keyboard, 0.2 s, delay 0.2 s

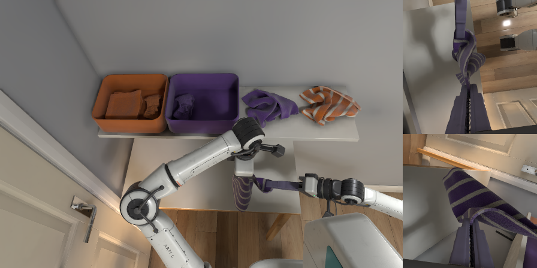R 168 952 346, -84 46 28, -50 -86 -10, 3. L 53 813 340, -4 100 4, -7 4 -100, 3. Base. Camera 1923, -7 86 51, 100 8 0

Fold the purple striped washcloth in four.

R> d7 r1 s2 k5 e6 l1 z2 L> a5 f5 s1 i1 l1 z2
